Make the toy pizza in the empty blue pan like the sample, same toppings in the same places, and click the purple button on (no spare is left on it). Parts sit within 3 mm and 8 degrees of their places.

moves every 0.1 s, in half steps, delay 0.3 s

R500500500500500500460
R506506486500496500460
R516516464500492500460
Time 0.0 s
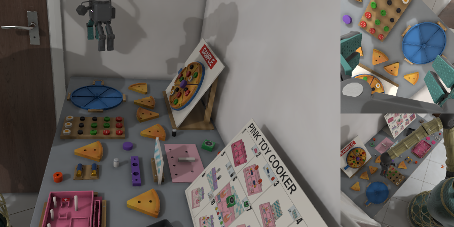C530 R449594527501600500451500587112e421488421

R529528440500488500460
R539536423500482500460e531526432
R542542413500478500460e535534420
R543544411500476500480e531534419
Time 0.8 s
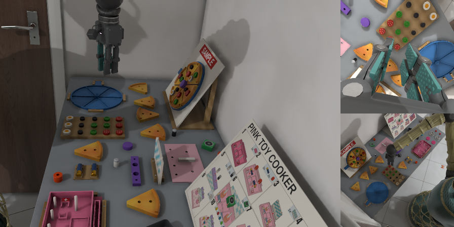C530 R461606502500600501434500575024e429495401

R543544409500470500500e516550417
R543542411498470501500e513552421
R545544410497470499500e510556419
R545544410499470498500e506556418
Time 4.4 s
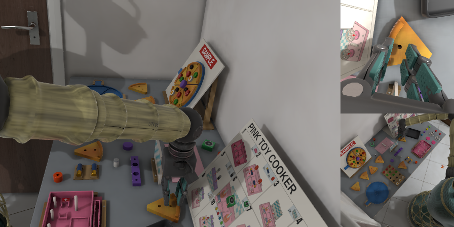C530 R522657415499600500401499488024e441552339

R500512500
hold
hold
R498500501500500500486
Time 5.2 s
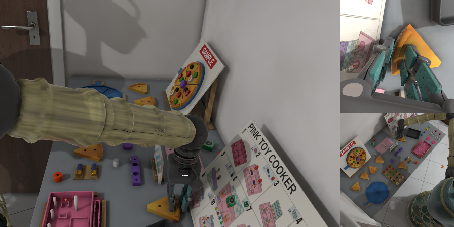C530 R525661414500600500401500489016e443553341

R501500502500500500496
R501500502500500500505
hold
R498500501
R498496501
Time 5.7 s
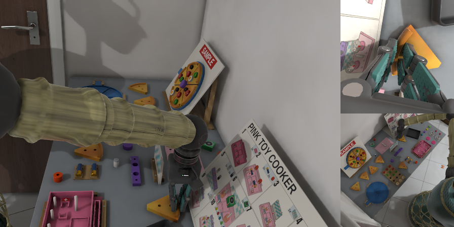C530 R525661414500600500401500489013e444553341

R498478501
R498452501
R499424503500502500500e481482487
R497404505500504500500e479478488
R493398513500504500500e480466496
R488402527498506501500e486460509
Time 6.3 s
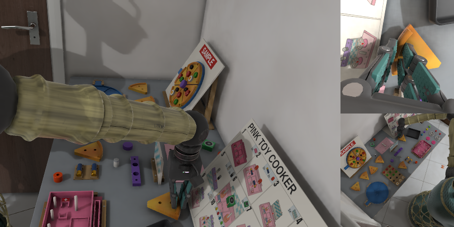C530 R525657414500600500401500489013e442551340

R476420556498508501500
R466446580499506503500
R461470594501506502500e514458550
R457488597500508500500e519466553
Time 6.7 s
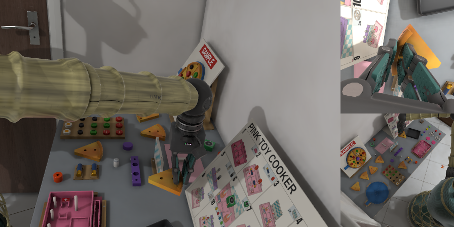C530 R523635417501600501400501493013e437544339

R457498595500508500500e520466557
R456500600501508502500e520464563
R457500602503508501500e520468565
R456500600502510499500e519470567
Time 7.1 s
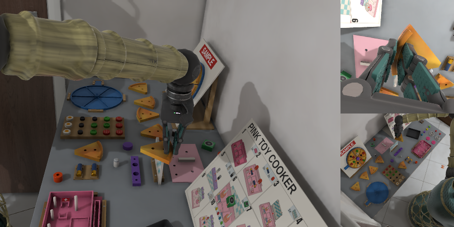C530 R515628436500600500400500498013e440535349

R455500598503510501500e518470572
R456500600501508502500e515470575
R456498600500508500500e515474579
R456500600502510499500e513476580
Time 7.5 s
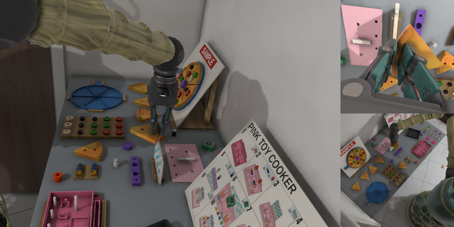C530 R506628458500600500400500505013e444527365

R458500599503510501500e511476581
R458500599503508501500e509480583
R458498599500508500500e508482586
R458498599500510500500e506484586
